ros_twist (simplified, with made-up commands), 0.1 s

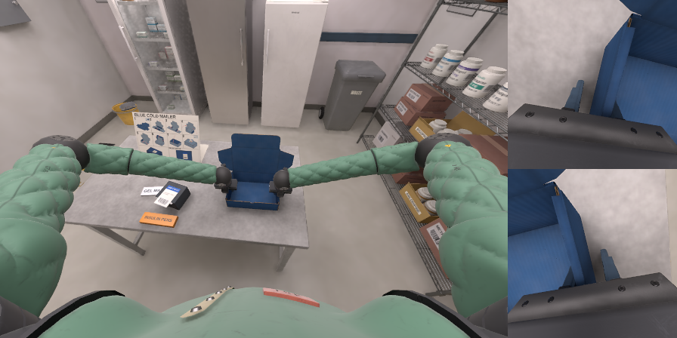R 652 -140 22, 30 -5 -95, -9 -100 2, 31. L 675 140 22, 31 -1 -95, -8 -100 -1, 32. Base. Head 0 49. Camera 133 -1 816, 66 0 -75, 0 -100 0

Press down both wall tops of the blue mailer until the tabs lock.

right_twist: {linear: {x: 0.003, y: 0.011, z: -0.009}, angular: {x: 0.00, y: 0.00, z: 0.00}}
right_gripper: {position: 0.030}
left_twist: {linear: {x: 0.005, y: -0.006, z: -0.010}, angular: {x: 0.00, y: 0.00, z: 0.00}}
left_gripper: {position: 0.030}
cmd_vel: {linear: {x: 0.000, y: 0.000}, angular: {z: 0.00}}
head: {pan: 0.00, tilt: 0.00}
